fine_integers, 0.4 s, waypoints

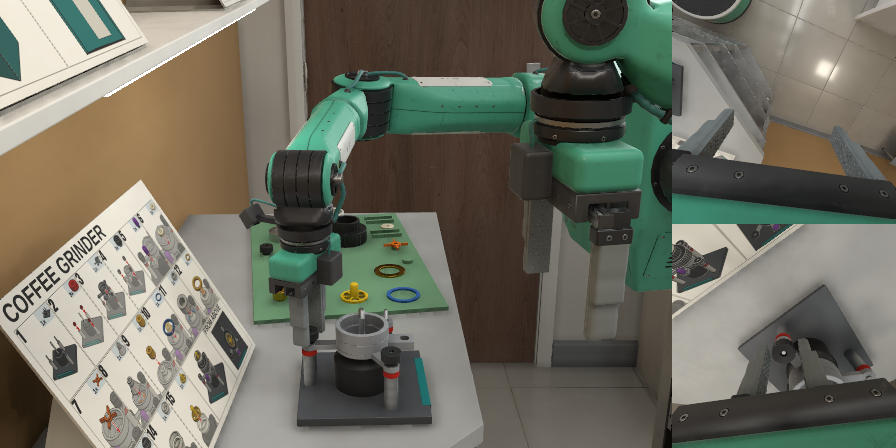R 596 158 975, -1 -1 -100, -57 -82 1, 32. L 430 559 1201, 0 0 -100, 0 100 0, 110. Camera 674 1087 1457, -12 -93 -34, -99 13 -3
59628,15761,97507,29880,-9303,-37,3244,42990,55873,120107,14,31403,53,11000

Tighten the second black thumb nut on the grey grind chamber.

59614,15748,97585,30724,6021,-53,3244,42992,55879,120100,-59,31407,55,11000
